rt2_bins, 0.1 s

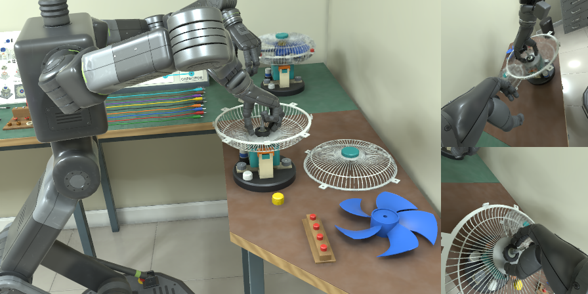R 463 -140 147, 0 -1 -100, 99 14 0, 45, tips 15 16 124, 24 77 125, 6 77 126, -10 40 66, -21 40 59. L 489 93 228, 0 0 -100, -37 93 0, 37, tips 15 -21 124, 24 -72 125, 6 -73 125, -10 -40 66, -21 -39 60. Camera 110 -1194 688, 19 86 -47, 96 -26 -7

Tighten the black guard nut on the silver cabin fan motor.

0 128 128 128 128 129 151 134 128 128 128 128 128 128 128 128 128 128 128 128 128 128 128 128 128 128 128 128 128 157 128 128 128 128 128 128 128 128 128 128 128 128 128 128 128
